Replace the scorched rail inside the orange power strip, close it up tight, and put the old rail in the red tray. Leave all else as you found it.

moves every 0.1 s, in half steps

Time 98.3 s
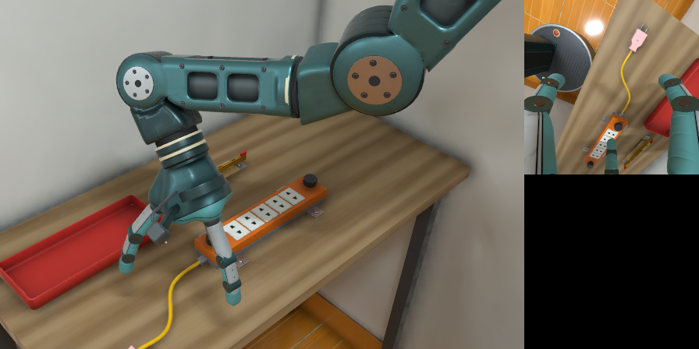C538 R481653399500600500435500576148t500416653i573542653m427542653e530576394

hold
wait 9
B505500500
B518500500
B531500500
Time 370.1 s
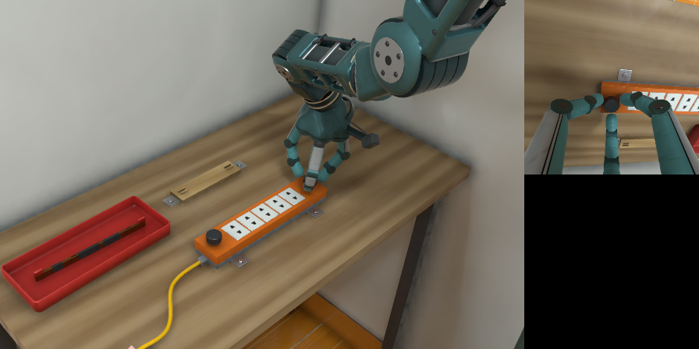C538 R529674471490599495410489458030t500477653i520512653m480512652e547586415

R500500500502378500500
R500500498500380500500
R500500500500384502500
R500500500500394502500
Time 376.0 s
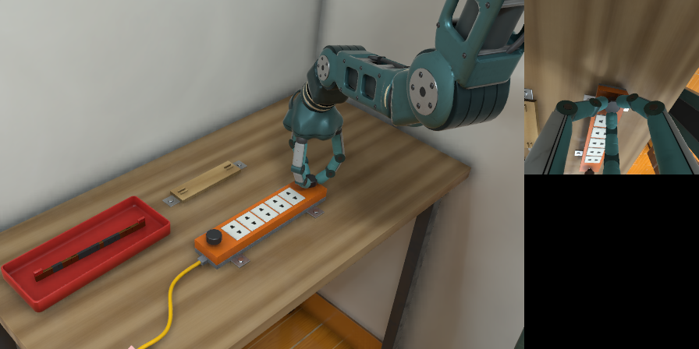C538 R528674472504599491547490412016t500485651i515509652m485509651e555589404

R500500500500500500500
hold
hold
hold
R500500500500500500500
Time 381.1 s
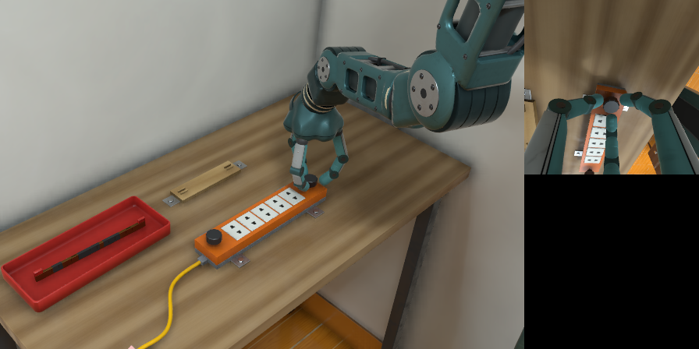C538 R529674471504599491546490412033t500475651i521512652m479512652e555589404

Rt500496501i504502500
hold
hold
R500496500
R500488500
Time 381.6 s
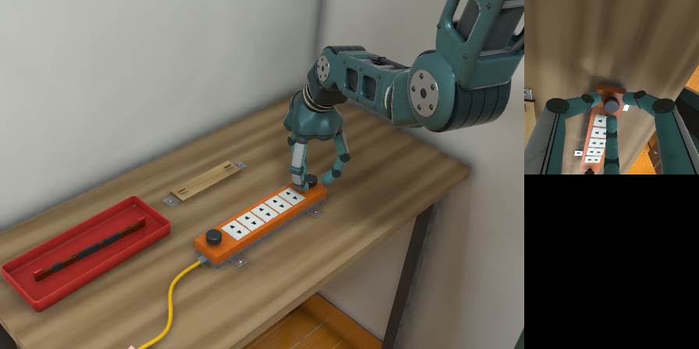C538 R529673471505599491546490412038t500473652i524514652m477513652e555589404

R500478498
R500470500
R498468500500496500500
R495478495500476500500
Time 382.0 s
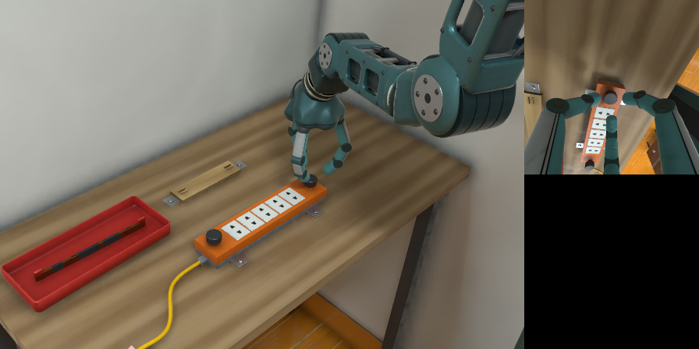C538 R528668471505600491548490413038t500473652i524514652m477513652e556589402

R489488488500450498500
R483494484500424498500
R479494481498404500500
R476494479498394500500
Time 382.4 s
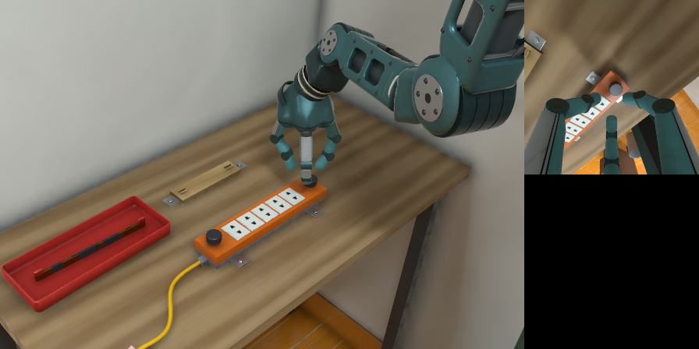C538 R525666467510599495587489452038t500473652i524514652m477513652e556589402

R476494479500392502500
R476496479500392502500
R476496477500392500500
R476496477500392500500
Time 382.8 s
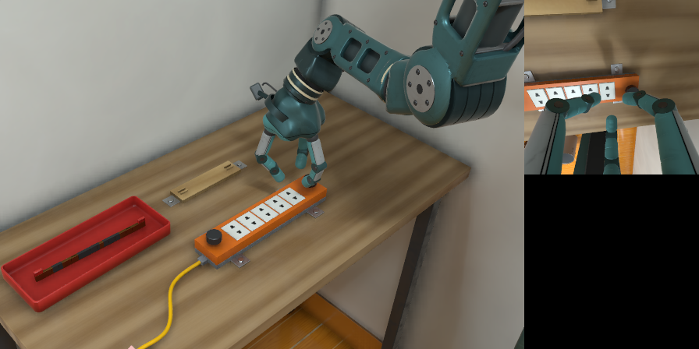C538 R520665463511599503596489526038t500473652i524514652m477513652e555589406

R476496479498394500500
R476498479498394500500
R476496479500392500500
R478498477500392500500
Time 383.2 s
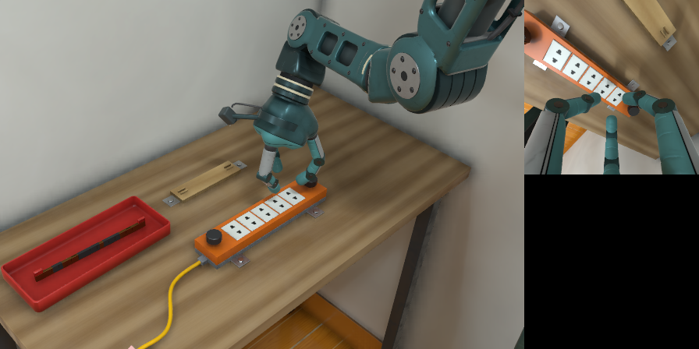C538 R515665459505599510552489584038t500473652i524514652m477513652e551587411

R478498477498392499500
R476498477498394499500
R476498479500394500500
R476500477505394503500
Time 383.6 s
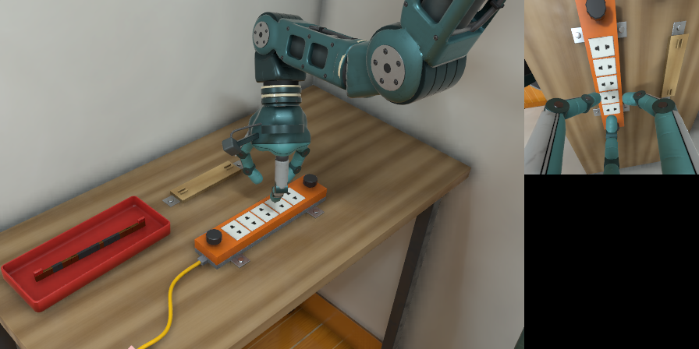C538 R510664454498599511480489597038t500473652i524514652m477513652e545586414

R478500477507394504500
R478500477505392503500
R478498479501392498500
R476500479497394495500
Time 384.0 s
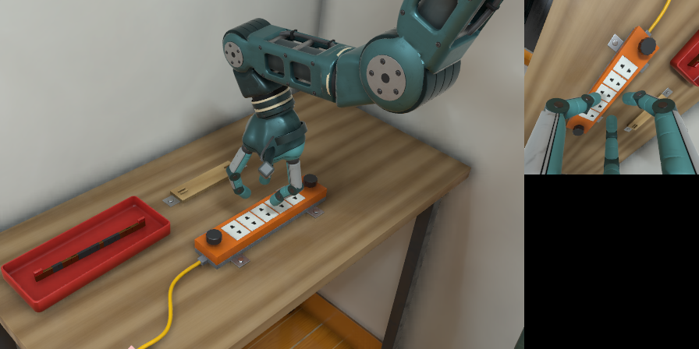C538 R506664450489599508419486557038t500473652i524514652m477513652e542586410

R474500480496394493500
R474502480497392495500
R476502477500392498500
R478502477500394500500
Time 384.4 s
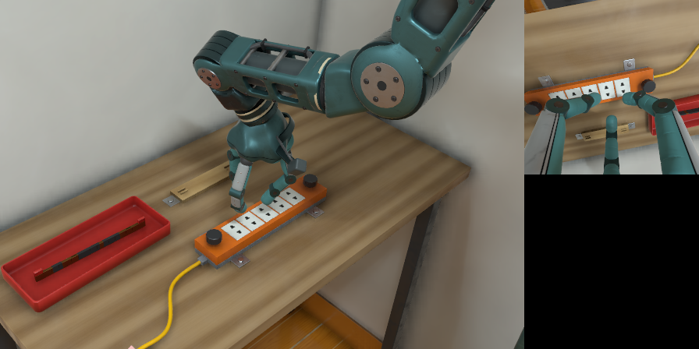C538 R501665445490599498402490486038t500473652i524514652m477513652e540586407

R478502477500394500500
R476502477500394500500
R476502479500392500500
R476504479500392502500
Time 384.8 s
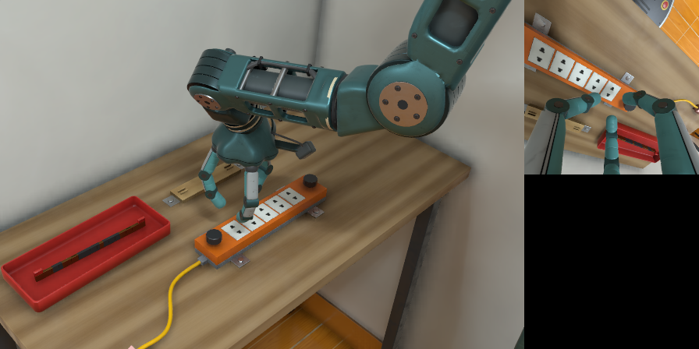C538 R496665441494599492438490422038t500473652i524514652m477513652e543588401

R476504477500394502500
R478504477500394500500
R478504477500392500500
R476504477500392500500
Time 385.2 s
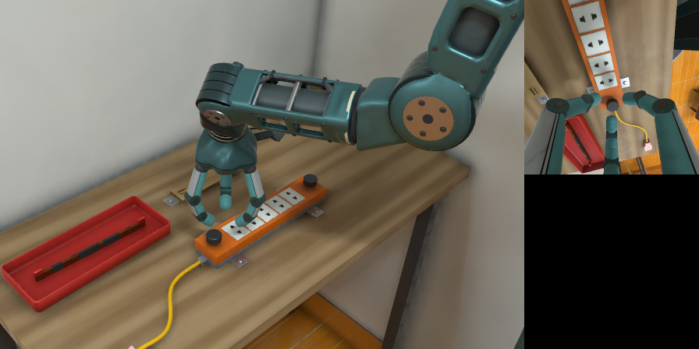C538 R491666436502599490509489401038t500473652i524514652m477513652e548589397

R478506479500396502500
R479506483500412502500
R486510487500432500500
R492522492498462500500
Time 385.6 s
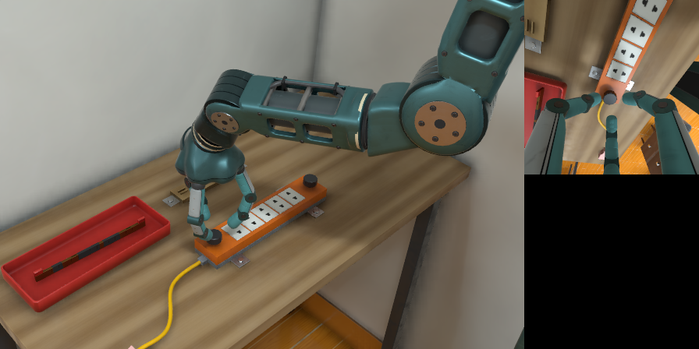C538 R487668432507599492561490422038t500473652i524514652m477513652e551590395

R498534499498486500500
R500534500
R500522500
R500510500
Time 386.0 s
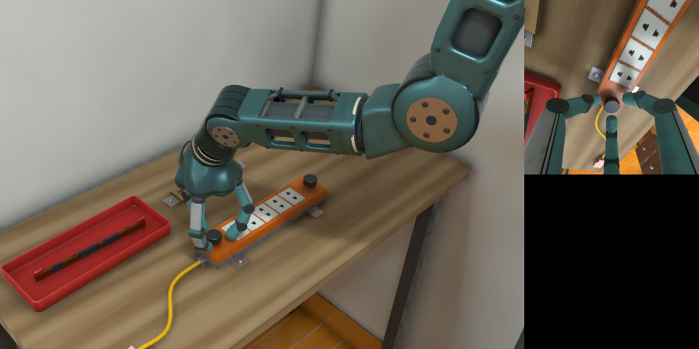C538 R487674432507599492563489423038t500473652i524514652m477513652e549589396

hold
hold
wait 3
R500500502
hold
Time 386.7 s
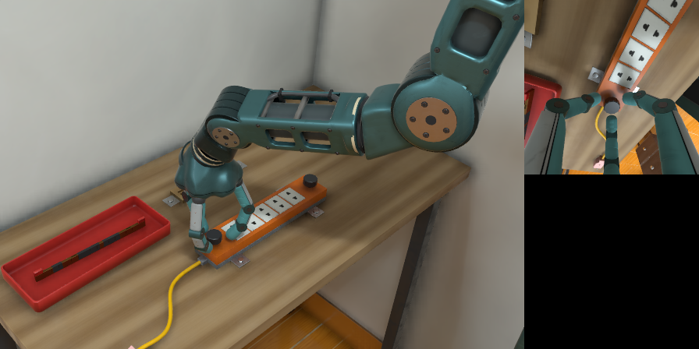C538 R487674433507599492563489423038t500473652i524514652m477513652e549589397

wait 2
R498500500500502500500t500505500i496498500m505497500
R500500500500504500500t500511500i491495500m509495500
R500500502500508500500t500511500i491495500m509495500
R500500502500518500500t500505500i496498500m505497500
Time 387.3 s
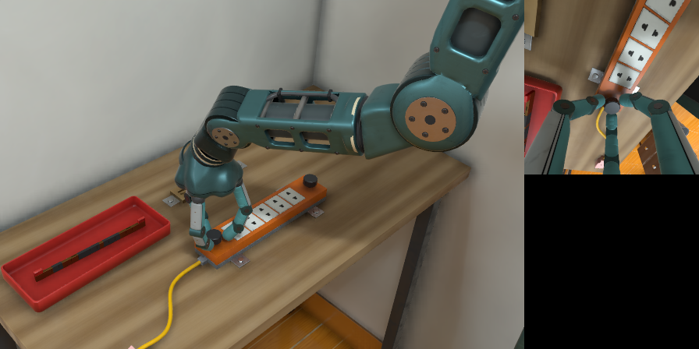C538 R487674433507599491561489421022t500481653i518510652m483510653e549589397

R500500500500550500500t500500499i496498500m501500500
R502500500500582500500t500506498i493496497m508495496
R502500500500606500500t500512494i486492492m516491491
R502500500500618500500t500518492i481489488m521488487
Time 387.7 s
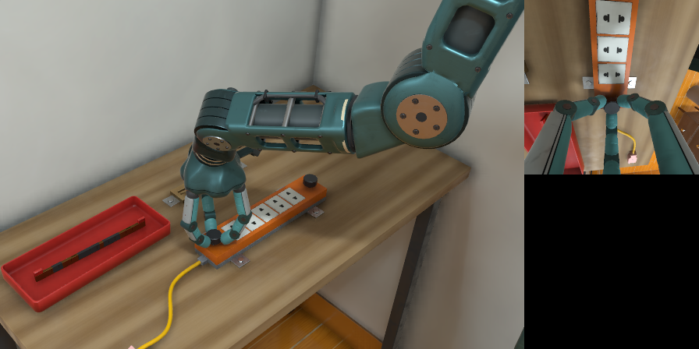C538 R487674433501599489515489402019t500482652i516509652m485509653e545589398

R502500500502624500500
R500500498500626498500t500516492
R500500498500626498500
R500500498500626500500
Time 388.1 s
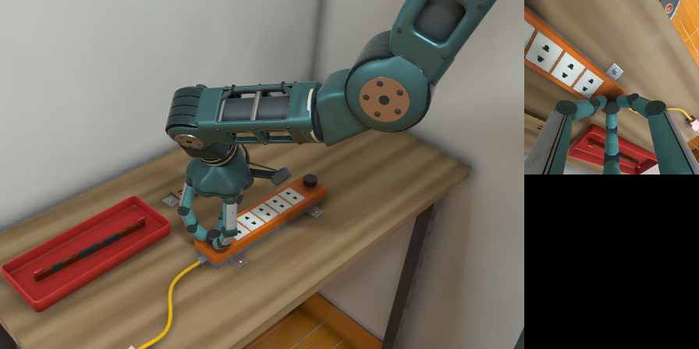C538 R488674433493599492434489425018t500483652i515509652m485509652e535586401

R500500498500626500500
R498500499498626500500
R498500499498626500500
R498500499498626500500
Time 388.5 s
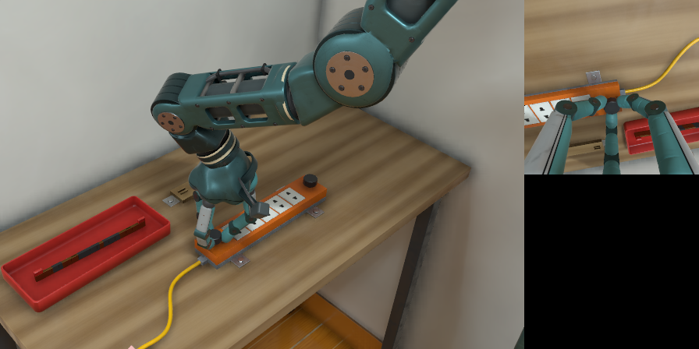C538 R488674433490599501401490503018t500483652i515509652m485509652e527582407

R496500499498626500500
R496500499499626502500
R496500499500626502500
R496500501500626502500
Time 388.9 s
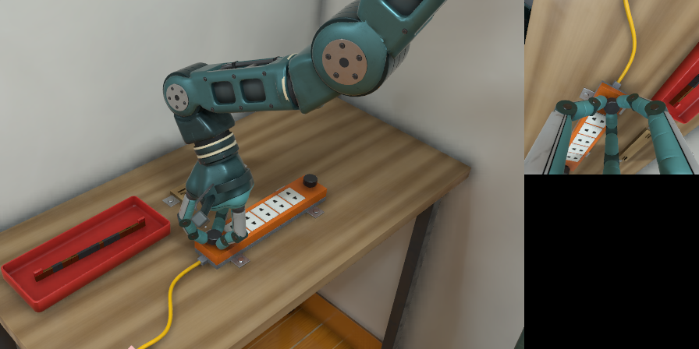C538 R488674432494599509439489579018t500483652i515509652m485509652e529582411

R496500501500626500500
R496500501500626502500
R497500503500626502500
R497500503500626502500
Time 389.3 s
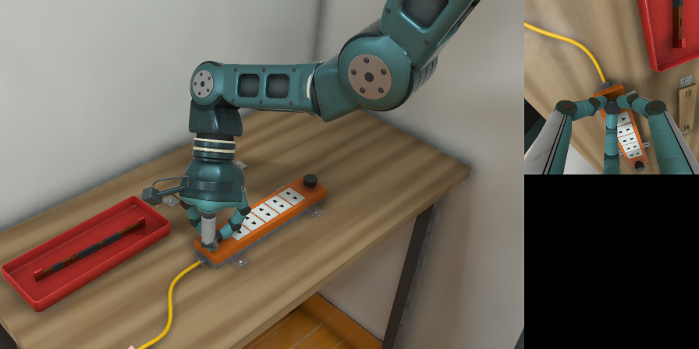C538 R487674432503599510523489597018t500483652i515509652m485509652e537585408

R497500503500626502500
R499500504500626502500
R499500504500622500500
R499500504502618500500
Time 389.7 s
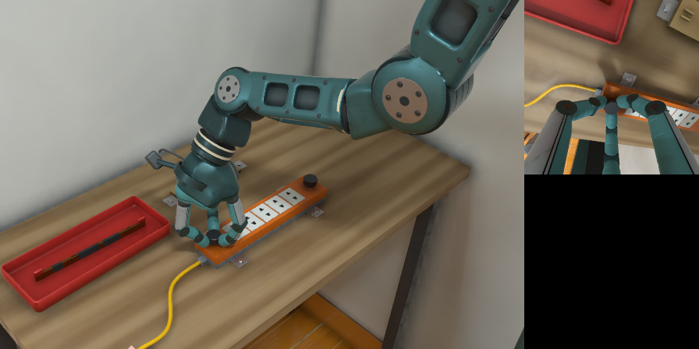C538 R487674432510599504589490544018t500483652i515509652m485509652e546588402

R499500502502610500500
R500500502502598501500
R500500502502590501500i482489489m519488488
R500500502502568500500i482489489m519487488
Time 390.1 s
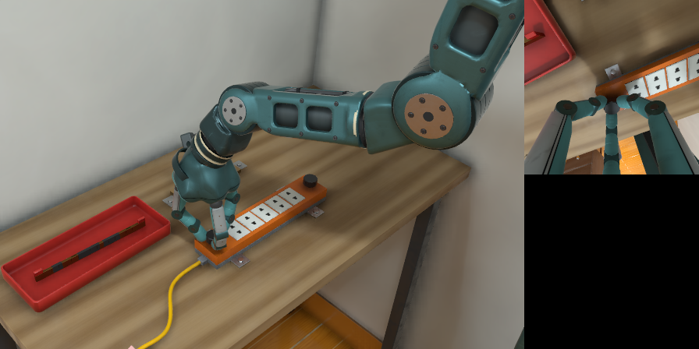C538 R487674433510599497596490475018t500483652i515509652m485509652e550589397

R499500502500536500500i482489489m519487488
Ri482489489m519487488
Rt500514493i484490490m517488489
Rt500515492i482489489m519487488
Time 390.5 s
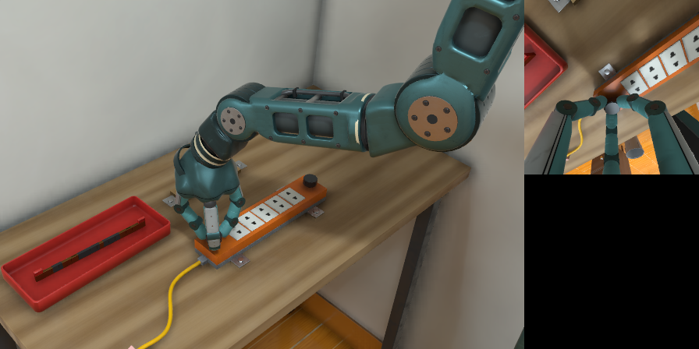C538 R487674433509599496591490460018t500483652i515509652m485509652e550589397

R500500500500496500500t500508497i491494495m510493495
R500500500500488500500t500500501i499500500m501500500
R500500500500468498500t500499500i501500500m499500500
R500500500500438498500t500498500i501501500m499501500
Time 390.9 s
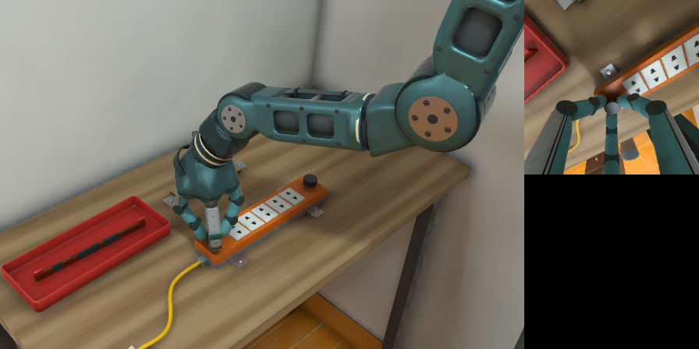C538 R487674433510599497594490468021t500482653i517510652m483510653e550589397

R502502500500416498500t500498499i501501499m499501499
R502500500498400500500t500497499i502501499m498501499
R500500498498388500500t500497499i502501500m497502499
R500500498500380500500t500498500m498501500
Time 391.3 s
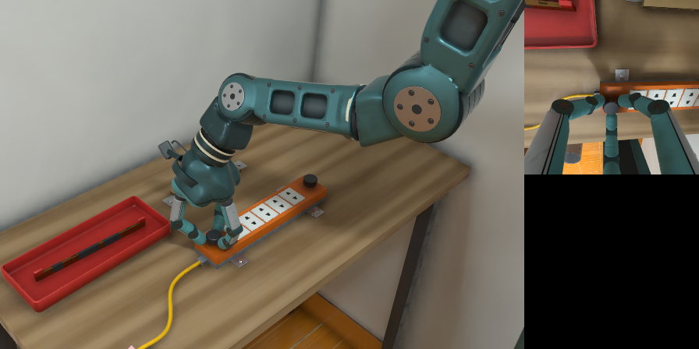C538 R487674433510599503594489534026t500479652i518510651m481511652e547589401

R500500500500376500500m498501500
R500500500498376500500t500499501i501501501
R500500500498378500500
R500500500500378500500t500499500i502501500
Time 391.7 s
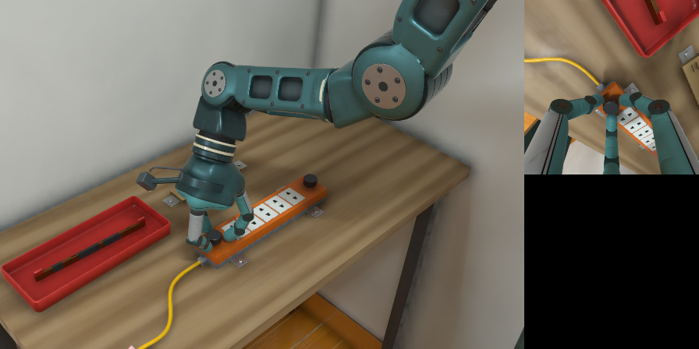C538 R487674433504599510535489593029t500477652i519511652m480512652e539586407

R500498500500378500500i501501500
R500498500500378500500
R502498500500378498500
R502500500500378498500
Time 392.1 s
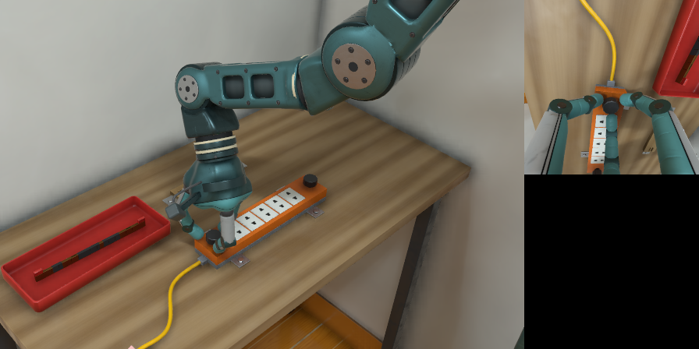C538 R488674433495599510452489587030t500476652i520512652m480512652e530582411

R500500500500378498500
R500500500500378500500
R498498500500380500500
R500500500500380500500
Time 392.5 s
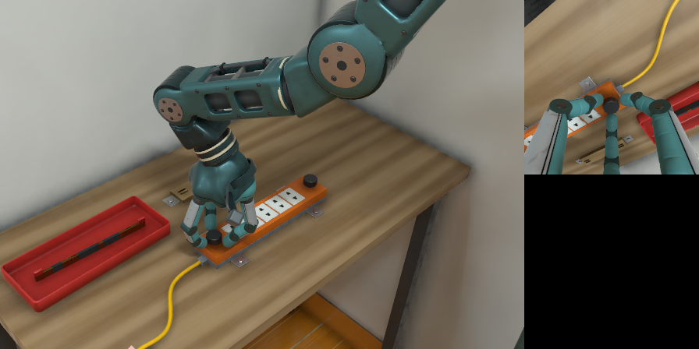C538 R487674433489599502403489521030t500476652i520512652m480512652e527581409

R500500502500378500500
R502500501500378500500
R500500500502378500500
R500500500502378500500
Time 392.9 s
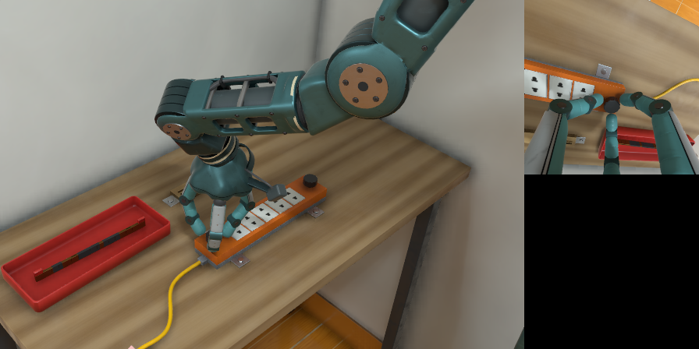C538 R487674433491599493420489441030t500476652i520512652m480512652e532585403

R500500500500378500500
R500500500500378500500
R500500498500378502500
R500500500500380502500
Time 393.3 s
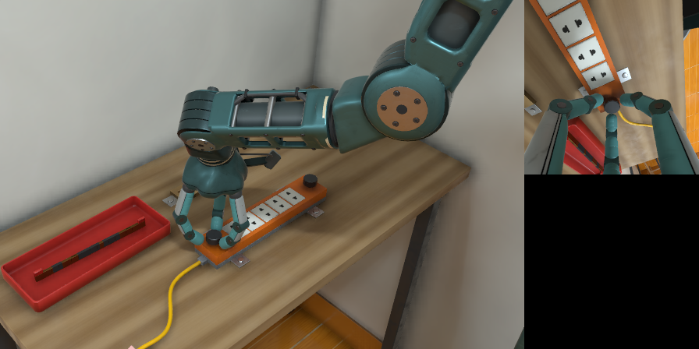C538 R487674433500599489493489401030t500476652i520512652m480512652e542588398

R500500500500384502500
R498500500500392502500
R500500500502404501500
R500500502502414500500
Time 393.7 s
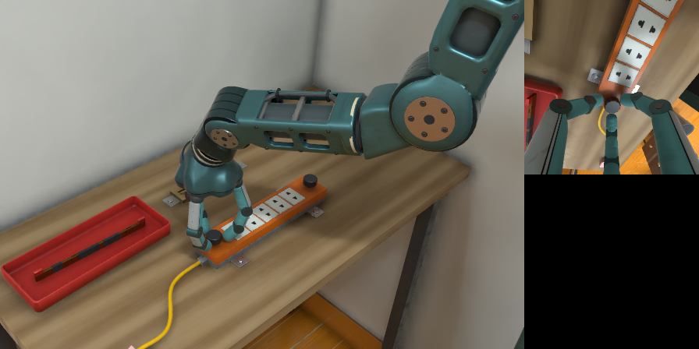C538 R487674433507599492563489423030t500476652i520512652m480512652e549589397

R500500502500442500500
R499500502
hold
hold
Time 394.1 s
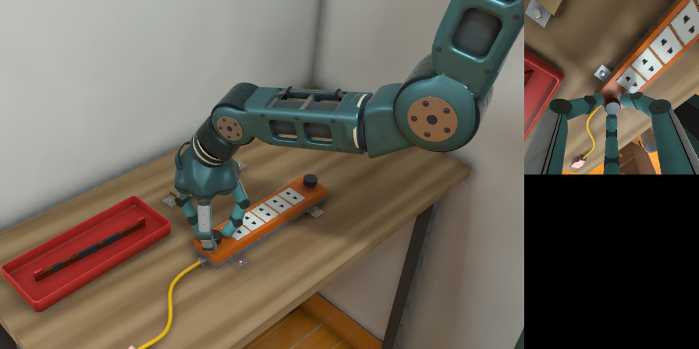C538 R487674433508599494581489442030t500476652i520512652m480512652e550589397

R502500500500502500500t500504500i496498500m503498500
R502500500500504500500
R502500500500508500500t500504500i496498500m503498500
R500500500500518500500t500504500i496498500m504498500
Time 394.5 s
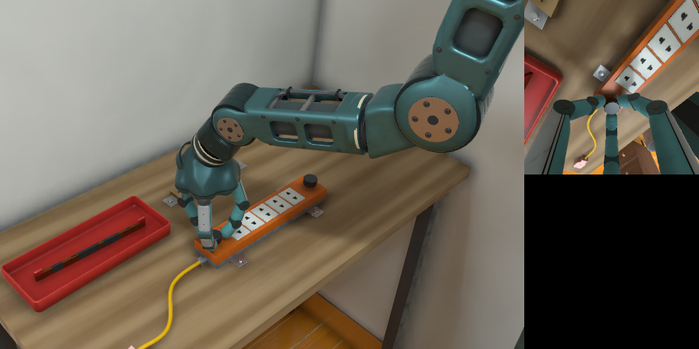C538 R487674433508599493578490439023t500481652i517510652m482510652e550589397

R500500500500544500500t500504500
R500500500500572500500t500501500i499500500m502499500
R502502500500592500500t500505497i492495495m507496496
R502502500500608500500t500511494i484491491m514492492
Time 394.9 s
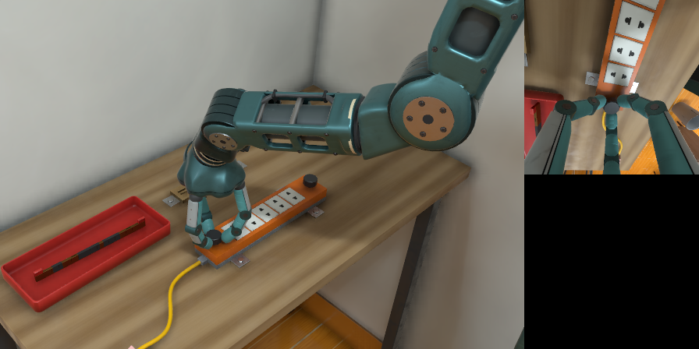C538 R487674433504599490537489408020t500482652i516509652m484509652e548589397

R500500500500616498500t500516491i480488487m519489488
R500500500500622498500t500515492i481489489
R500498500500622500500t500515493
R500498500502622500500
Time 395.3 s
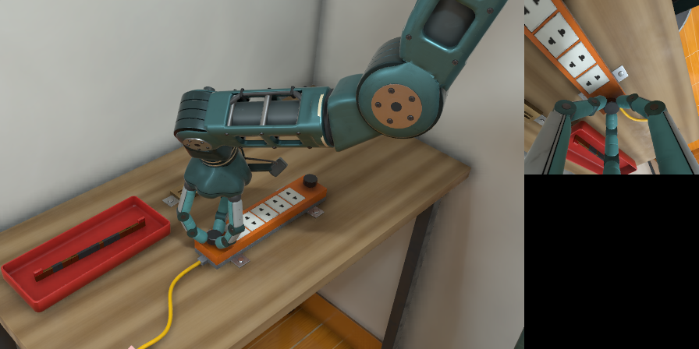C538 R488674433495599491456489411018t500483651i515508652m485509651e539587399

R500498498500622500500
R500498498500624500500
R498498499498624500500
R498498500498622500500
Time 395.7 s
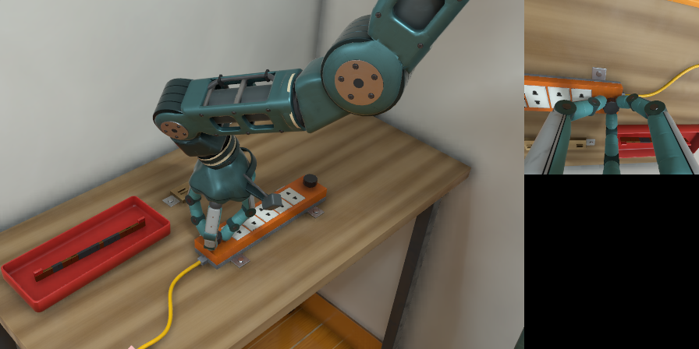C538 R488674433490599498404489476018t500482652i515508652m485509651e530584404

R498498500498622500500
R498498499500622500500
R498498499500622500500
R498498500498622500500
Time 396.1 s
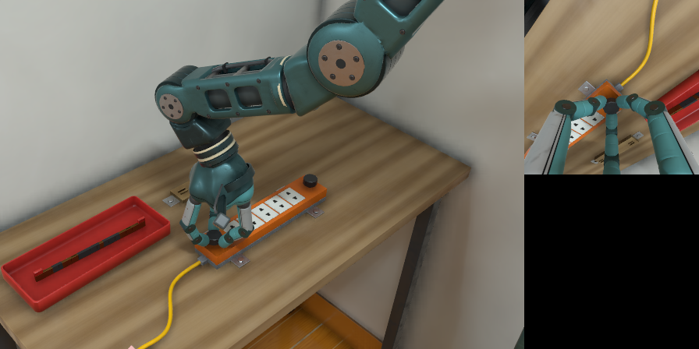C538 R488674432492599507418490557018t500483652i515508652m485509651e527581410

R498498500499622502500
R498498500500622502500
R498498500500622500500
R498498500500622500500
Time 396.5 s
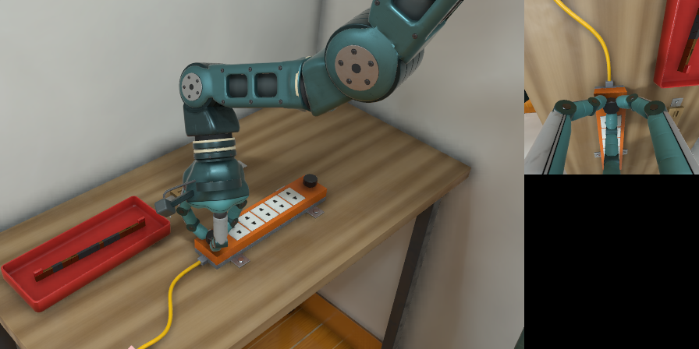C538 R487674432500599510490490599018t500482652i515508652m485509651e532583411

R498500500500622502500
R499498502500622502500
R499498502500622502500
R499500502500622500500
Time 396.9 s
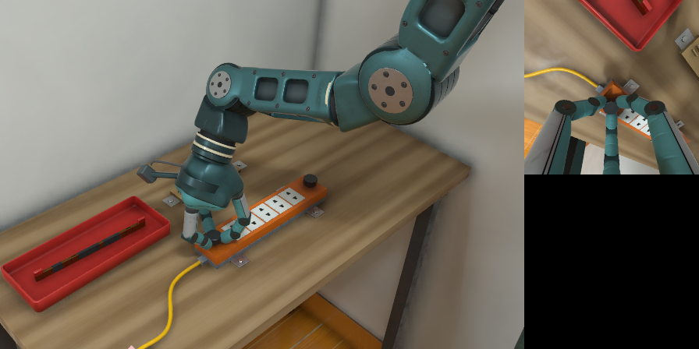C538 R487674433507599507568490572018t500482652i514508652m485509651e541587405

R499500502500620500500
R499500502502618500500i483489490m517489490
R500498502502614500500i483489490m517489490
R500498502502602501500i483489489m517489489
